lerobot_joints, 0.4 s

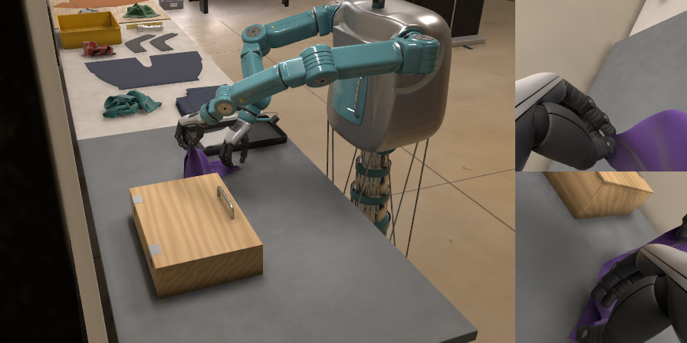R joints 81 20 -108 92 35 -52 77, 512 -26 886, 1 0 -100, 94 35 1, 33, tips 15 23 124, 21 70 125, 4 71 125. L joints 97 -2 -136 44 150 -17 -25, 665 -16 977, 13 -12 -98, -73 66 -17, 0, tips 15 -42 122, 21 -55 124, 4 -54 124. Torso joints 371. Base. Camera 1010 1498 1736, -31 -82 -48, -94 35 0
{"right_j1.pos": 80.6, "right_j2.pos": 20.2, "right_j3.pos": -108.2, "right_j4.pos": 91.7, "right_j5.pos": 35.0, "right_j6.pos": -52.2, "right_j7.pos": 76.7, "right_grip.pos": 34, "right_thumb_x.pos": 15.4, "right_thumb_y.pos": 22.9, "right_thumb_z.pos": 124.2, "right_index_x.pos": 21.2, "right_index_y.pos": 70.5, "right_index_z.pos": 125.2, "right_middle_x.pos": 4.3, "right_middle_y.pos": 71.2, "right_middle_z.pos": 124.9, "left_j1.pos": 97.4, "left_j2.pos": -1.7, "left_j3.pos": -136.3, "left_j4.pos": 43.7, "left_j5.pos": 149.6, "left_j6.pos": -16.6, "left_j7.pos": -25.1, "left_grip.pos": 0, "left_thumb_x.pos": 14.8, "left_thumb_y.pos": -42.5, "left_thumb_z.pos": 122.4, "left_index_x.pos": 21.3, "left_index_y.pos": -55.3, "left_index_z.pos": 124.4, "left_middle_x.pos": 4.0, "left_middle_y.pos": -54.0, "left_middle_z.pos": 123.6, "t1.pos": 371.2, "forward.pos": 0.0, "left.pos": 0.0, "turn_left.pos": 0.0}

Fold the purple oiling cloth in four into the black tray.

{"right_j1.pos": 80.1, "right_j2.pos": 19.2, "right_j3.pos": -109.7, "right_j4.pos": 90.2, "right_j5.pos": 33.9, "right_j6.pos": -51.3, "right_j7.pos": 78.7, "right_grip.pos": 35, "right_thumb_x.pos": 15.4, "right_thumb_y.pos": 22.5, "right_thumb_z.pos": 124.2, "right_index_x.pos": 21.2, "right_index_y.pos": 71.1, "right_index_z.pos": 125.0, "right_middle_x.pos": 4.2, "right_middle_y.pos": 71.2, "right_middle_z.pos": 125.0, "left_j1.pos": 97.2, "left_j2.pos": -1.7, "left_j3.pos": -136.2, "left_j4.pos": 43.5, "left_j5.pos": 149.6, "left_j6.pos": -16.6, "left_j7.pos": -25.2, "left_grip.pos": 0, "left_thumb_x.pos": 16.8, "left_thumb_y.pos": -54.6, "left_thumb_z.pos": 117.5, "left_index_x.pos": 20.2, "left_index_y.pos": -46.1, "left_index_z.pos": 120.7, "left_middle_x.pos": 4.2, "left_middle_y.pos": -51.4, "left_middle_z.pos": 122.5, "t1.pos": 371.8, "forward.pos": 0.0, "left.pos": 0.0, "turn_left.pos": 0.0}
